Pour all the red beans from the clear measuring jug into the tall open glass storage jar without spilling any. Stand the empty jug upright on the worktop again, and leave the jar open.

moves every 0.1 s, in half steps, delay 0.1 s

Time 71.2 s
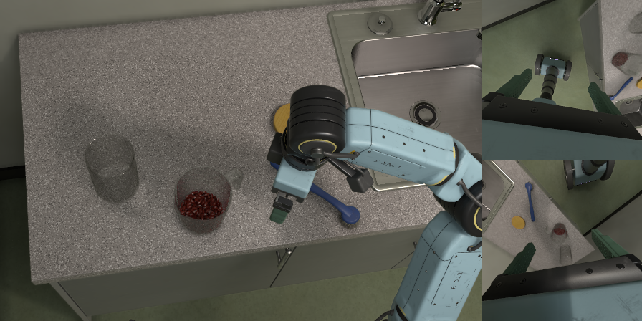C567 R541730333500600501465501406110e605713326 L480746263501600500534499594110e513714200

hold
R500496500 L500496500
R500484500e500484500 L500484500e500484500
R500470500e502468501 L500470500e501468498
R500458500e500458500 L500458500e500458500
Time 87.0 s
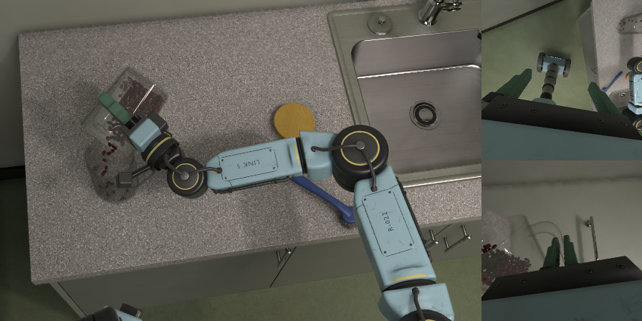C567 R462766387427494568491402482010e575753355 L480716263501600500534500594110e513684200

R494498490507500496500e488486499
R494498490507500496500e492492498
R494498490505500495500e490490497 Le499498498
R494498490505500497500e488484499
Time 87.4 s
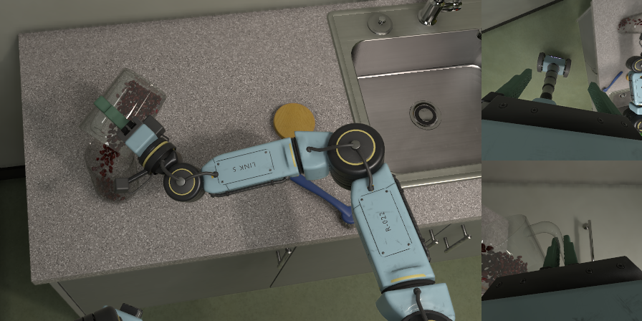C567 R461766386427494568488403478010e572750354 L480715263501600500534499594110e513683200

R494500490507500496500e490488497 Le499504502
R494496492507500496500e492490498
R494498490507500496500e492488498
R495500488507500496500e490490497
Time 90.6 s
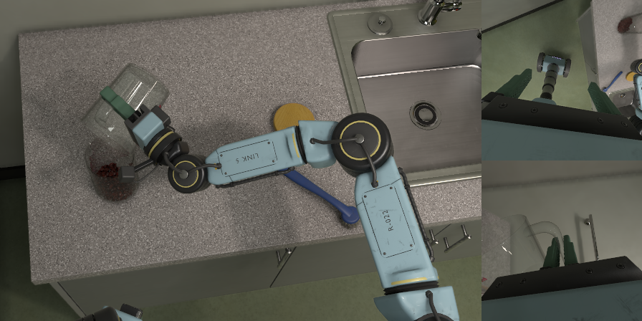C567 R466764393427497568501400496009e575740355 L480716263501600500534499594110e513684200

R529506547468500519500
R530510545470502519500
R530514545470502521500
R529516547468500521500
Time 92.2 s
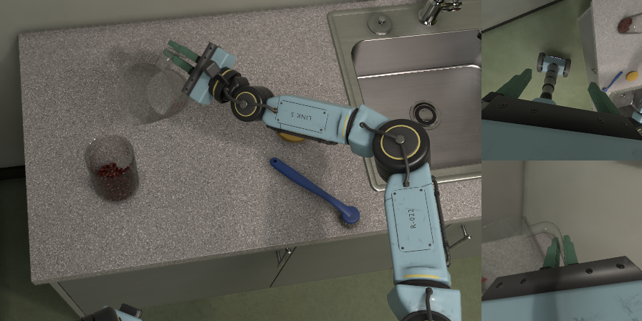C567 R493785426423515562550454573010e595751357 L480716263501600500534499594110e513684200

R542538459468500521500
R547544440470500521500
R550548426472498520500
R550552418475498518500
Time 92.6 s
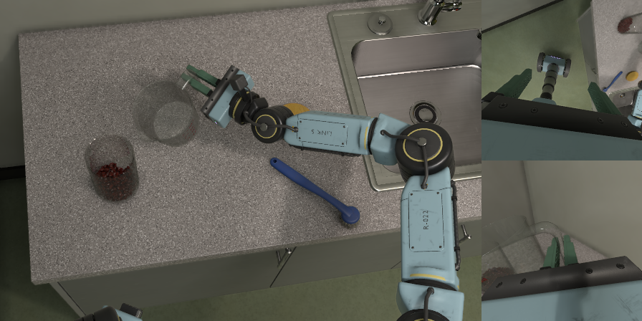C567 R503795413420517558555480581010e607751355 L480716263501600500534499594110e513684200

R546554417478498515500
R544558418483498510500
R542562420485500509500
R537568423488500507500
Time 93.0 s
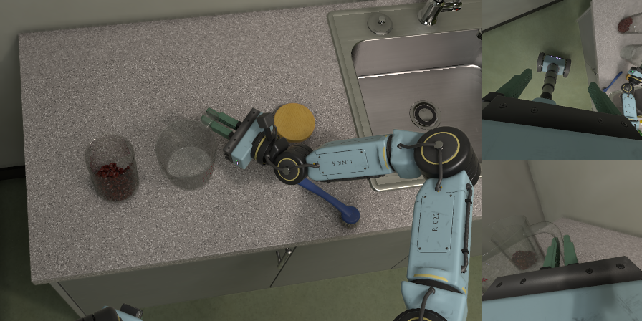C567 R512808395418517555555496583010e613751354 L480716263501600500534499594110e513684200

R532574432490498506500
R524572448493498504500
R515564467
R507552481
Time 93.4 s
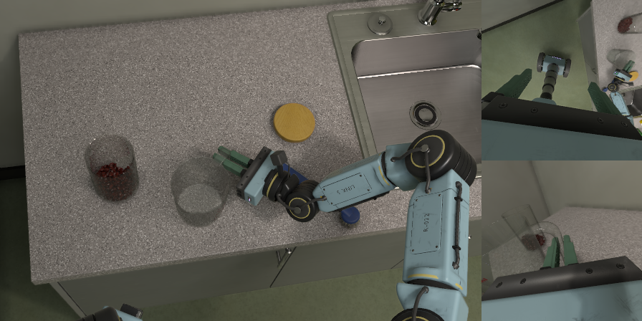C567 R518823384417517553554502584010e610756354 L480716263501600500534499594110e513684200

R504538491
R501524496498500501500
R500514500
R500506500
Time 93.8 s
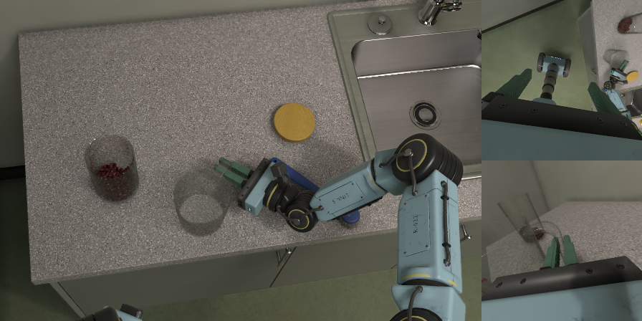C567 R518829383417517553554503584010e606759354 L480716263501600500534499594110e513684200

hold
hold
R500502500502500499526
hold
hold
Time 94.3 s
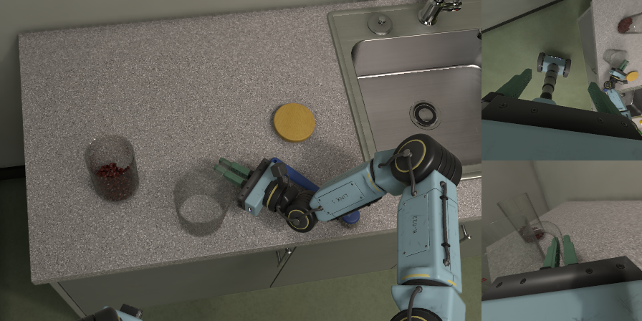C567 R518829383417517553554502584019e606759354 L480716263501600500534499594110e513684200

R500500500500500500500
hold
hold
R505498497
R515496491
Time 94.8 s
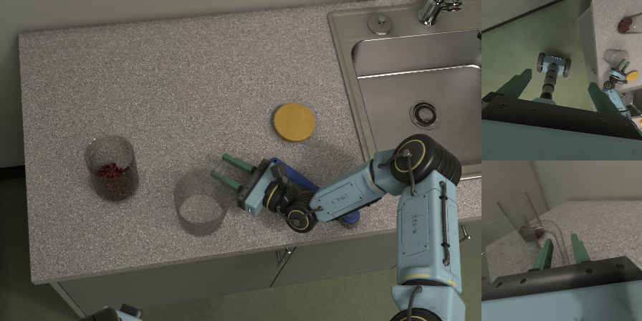C567 R519829382417517553554502584036e607759354 L480716263501600500534499594110e513684200

R527492482
R544488472
R554482467
R557476463
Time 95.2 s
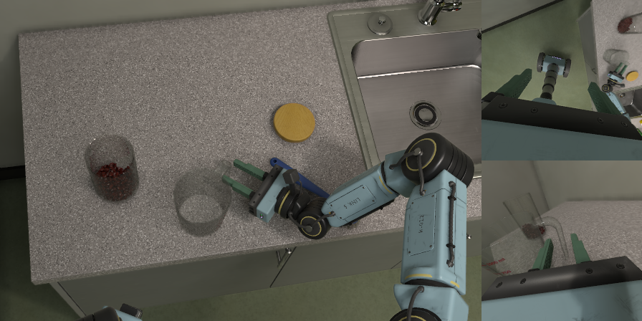C567 R527827377417517553554502584036e613755354 L480716263501600500534499594110e513684200

R555468465
R550462468
R540466475
R524474486
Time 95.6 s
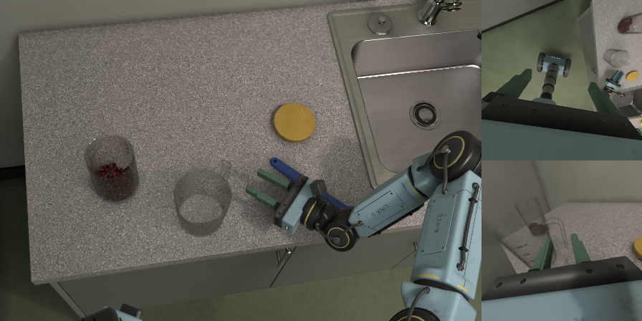C567 R538819370417517553554502584036e622747351 L481716263501600500534499594110e513684200

R512484493
hold
hold
hold
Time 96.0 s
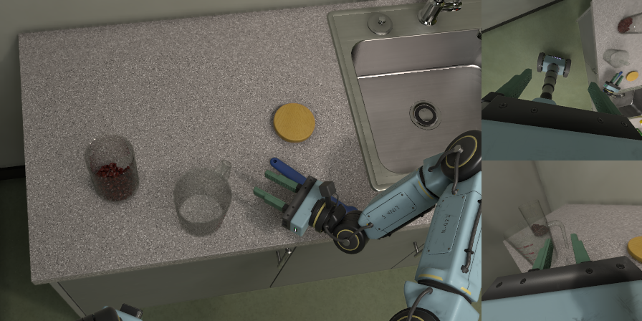C567 R540817369417517553554502584036e624745350 L480716263501600500534499594110e513684200

R500500500
hold
hold
hold
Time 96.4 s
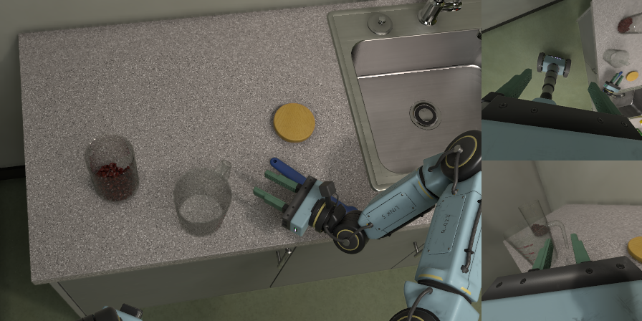C567 R540817369417517553554502584036e624745350 L480716263501600500534499594110e513684200

hold
hold
hold
hold
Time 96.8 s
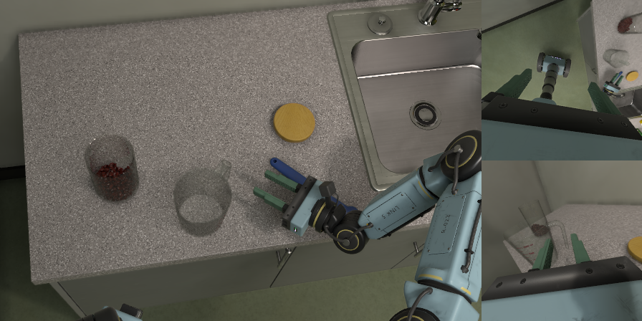C567 R540817369417517553554502584036e624745350 L480716263501600500534499594110e513684200

done
